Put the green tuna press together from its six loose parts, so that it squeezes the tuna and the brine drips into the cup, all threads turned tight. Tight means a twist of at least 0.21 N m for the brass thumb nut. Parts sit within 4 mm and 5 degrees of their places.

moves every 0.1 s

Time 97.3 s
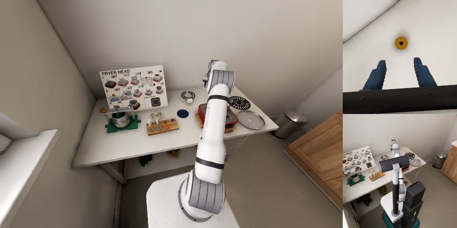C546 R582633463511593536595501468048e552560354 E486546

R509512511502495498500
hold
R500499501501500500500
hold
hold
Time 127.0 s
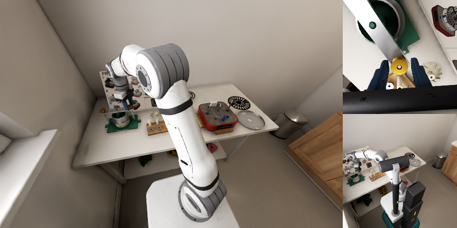C546 R438612376500600500516500599038e496525309 E486546

R500500499500441500500
R500500500500441500500
R500500500500440500500
R500500500500440500500
R500499500500440500500
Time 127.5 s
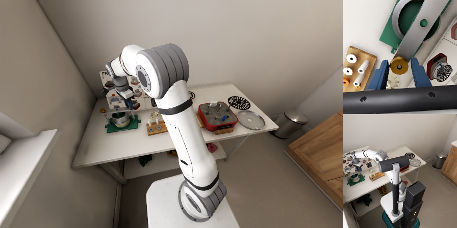C546 R438613375500600500422500562038e496525309 E486546

R501499500500440500500
R501500500500440500500
R500500500500453500480
R500500500500476500500
R500500500500493500500
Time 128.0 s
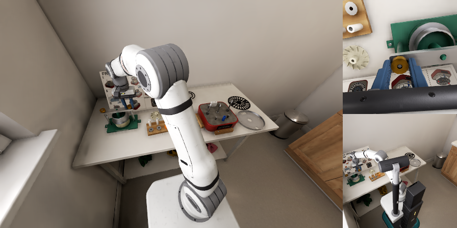C546 R438612376500600500402500483028e496525309 E486546

hold
hold
hold
R500500500500513500500
R500500500500535500500
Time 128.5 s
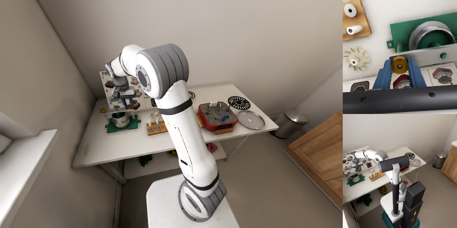C546 R438612376500600500400500494027e496525309 E486546

R500500500500553500500
R500500500500559500500
R500500500500560500500
R500500500500560500500
R499500500500560500500
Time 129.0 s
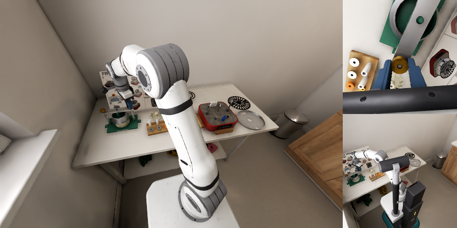C546 R439612376500600500444500583027e496525309 E486546

R499500500500560500500
R499500500500560500500
R499500500500559500500
R499500500500559500500
R499500501500560499500
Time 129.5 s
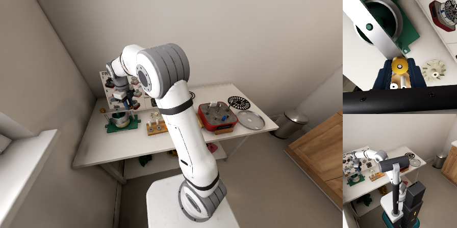C546 R439612375500600500544500590027e496525309 E486546

R499500501500560499500
R499500501500560500500
R499500501501560500500
R500500501501560500500
R500500501500560500500
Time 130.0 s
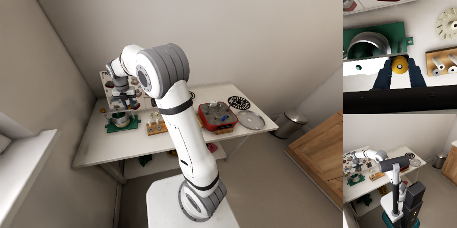C546 R438613375500600500600500505027e496525309 E486546

R500500501500560500500
R500500501500560499500
R500500501500560499500
R500500501500560499500
R501500501500559499500
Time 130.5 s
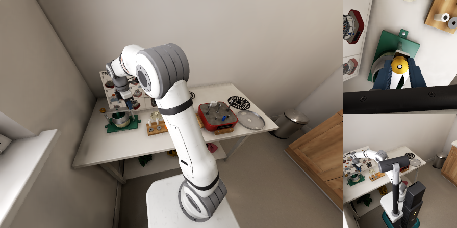C546 R438613375500600500553500415027e496525309 E486546

R501500501500559499500
R501500501500560499500
R501500501500560499500
R501500500500560499500
R501500500500547500511
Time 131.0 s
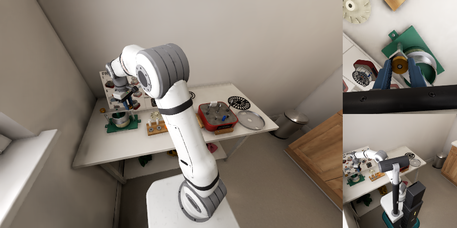C546 R438613375500600501454500411027e496525309 E486546

R501500500500525500500
hold
hold
hold
hold
R500500500500487500500
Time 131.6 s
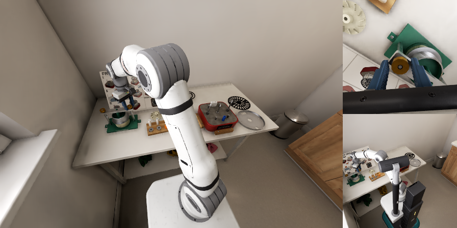C546 R438613375500600501444500417038e496525309 E486546

R500500500500464500500
R500500500500446500500
R500499500500439500500
R500499500500438500500
R500500500500438500500
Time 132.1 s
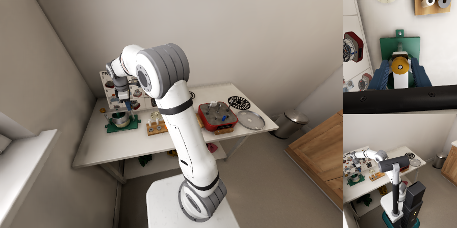C546 R438613376500600500536501407038e496525309 E486546

R500500500500438500500
R500500500500438500500
R500500500500439500500
R500500500500439500500
R500500499500438500500
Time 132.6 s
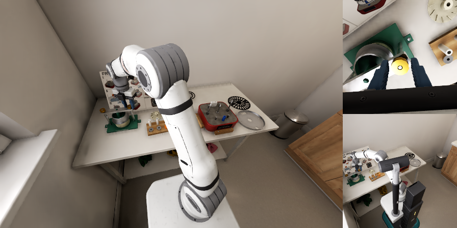C546 R438613376500600500599500489038e496525309 E486546

R500499499500438500500
R500499500500438500500
R500500500500438500500
R500500500500438500500
R500500500500439500500
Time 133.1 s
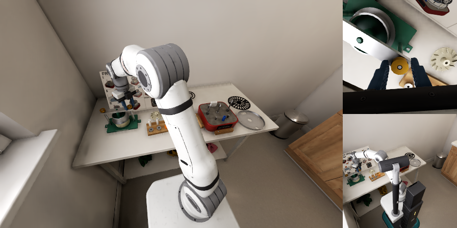C546 R438613375500600500555500583038e496525309 E486546

R500499500500439500500
R500500500500438500500
R500500500500451500480
R500500500500475500500
R501500500500493500500
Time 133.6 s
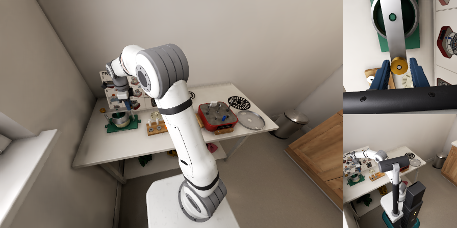C546 R438613376500600500482500598029e496525309 E486546

hold
hold
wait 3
R500500501501523500500
R500500501501546500500
R500500500500558500500
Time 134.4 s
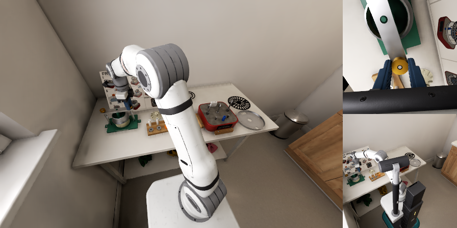C546 R438613375500600500512500599027e496525309 E486546

R500500500500558499500
R500500500500558499500
R500500500500558499500
R500500500500558500500
R500500500500558500500
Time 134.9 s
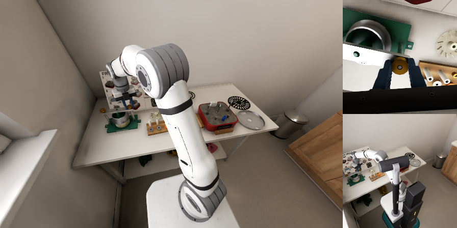C546 R438613375500600500591500541027e496525309 E486546

R500500500500558499500
R500500500500558499500
R500500500500558499500
R500500500500558500500
R500500500500558500500
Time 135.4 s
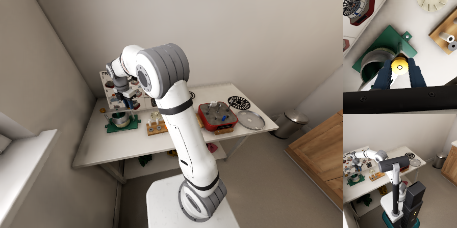C546 R438613375500600500582501443027e496525309 E486546

R500500500500556499500
R500500500500548500500
R500500500500538500500
R500500500500529500500
R500500500500524500500
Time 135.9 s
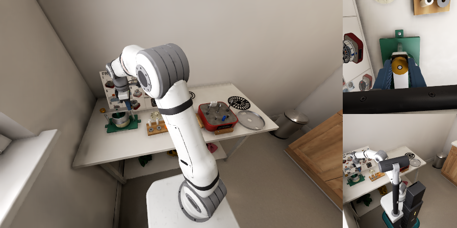C546 R439613375500600501520500402027e496525309 E486546

R500500500500519500500
R500500500500515500500
R500500500500509500500
hold
hold
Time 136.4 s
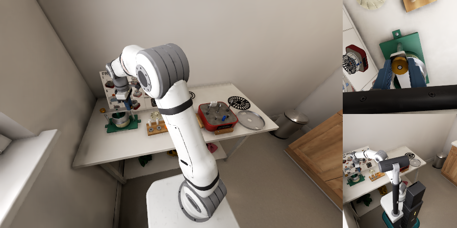C546 R439613375500600500499500400027e496525309 E486546

R500500500500502500515
hold
R500500500500501500500
hold
hold
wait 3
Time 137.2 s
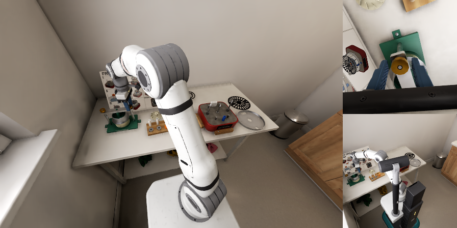C546 R439613375500600500498500400042e496525309 E486546

hold
hold
R500486500
R501472499502500502500
R508461491506500506500
R516459481510500509540
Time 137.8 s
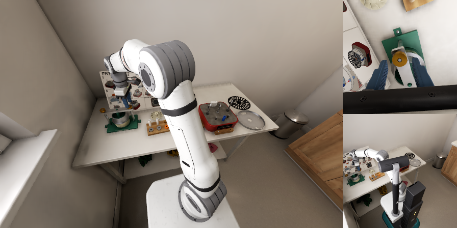C546 R440604374497600504498504400042e501522304 E486546

R523461472513500510540
R526466469512500510540
R524474473510500509540
R518481480507500506540
R509491489504500503540
